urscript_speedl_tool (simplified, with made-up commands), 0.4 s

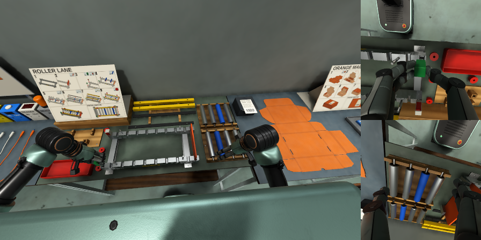R 247 601 231, -1 98 20, -92 7 -38, 126, tips 0 -75 146, 12 74 147, -12 74 147. L -388 617 181, 3 100 0, -100 3 -9, 15, tips 0 15 145, 12 -17 146, -12 -17 146. Base. Camera 731, 0 83 56, 100 0 0

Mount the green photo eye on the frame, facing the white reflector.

right: speedl(in_tool([0.000, 0.000, 0.000, 0.00, 0.00, 0.00]), a=5)
right: rq_move(0)
right: set_thumb([0.000, 0.000, 0.000])
right: set_index([0.000, 0.000, 0.000])
right: set_middle([0.000, 0.000, 0.000])
left: speedl(in_tool([0.002, 0.006, 0.028, 0.02, 0.01, 0.00]), a=5)
left: rq_move(255)
left: set_thumb([0.000, 0.000, 0.000])
left: set_index([0.000, 0.000, 0.000])
left: set_middle([0.000, 0.000, 0.000])
set_base([0.000, 0.000, 0.000])
